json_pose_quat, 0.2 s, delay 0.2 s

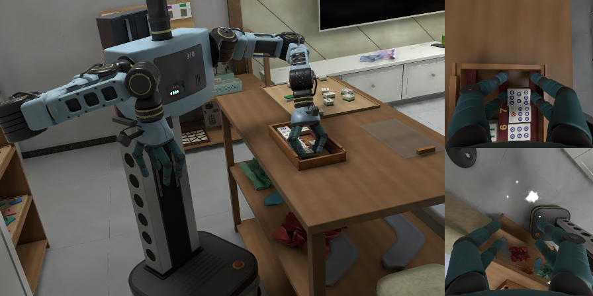R 373 -329 188, 0 0 -100, -100 -1 0, 56, tips 19 -36 131, 19 36 131, -19 36 131, -19 -36 131. L 442 179 42, 29 -32 -90, -58 -81 10, 34, tips 18 25 131, 19 -25 131, -19 -25 131, -19 26 131. Base. Camera 1112 -862 648, -64 64 -42, 74 67 -11
{"right": {"position": [0.373, -0.329, 0.188], "rotation": [0.003, -0.712, 0.702, 0.000], "gripper": 0.056, "thumb": [0.019, -0.036, 0.131], "index": [0.019, 0.036, 0.131], "middle": [-0.019, 0.036, 0.131], "ring": [-0.019, -0.036, 0.131]}, "left": {"position": [0.442, 0.179, 0.042], "rotation": [0.111, 0.931, -0.291, 0.192], "gripper": 0.034, "thumb": [0.018, 0.025, 0.131], "index": [0.019, -0.025, 0.131], "middle": [-0.019, -0.025, 0.131], "ring": [-0.019, 0.026, 0.131]}, "base": [0.000, 0.000, 0.000]}

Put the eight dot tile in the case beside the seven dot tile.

{"right": {"index": [0.019, 0.035, 0.131]}, "left": {"position": [0.442, 0.180, 0.045], "rotation": [0.113, 0.931, -0.290, 0.191], "gripper": 0.056, "thumb": [0.018, 0.036, 0.131], "index": [0.019, -0.036, 0.131], "middle": [-0.019, -0.031, 0.130], "ring": [-0.019, 0.029, 0.130]}}
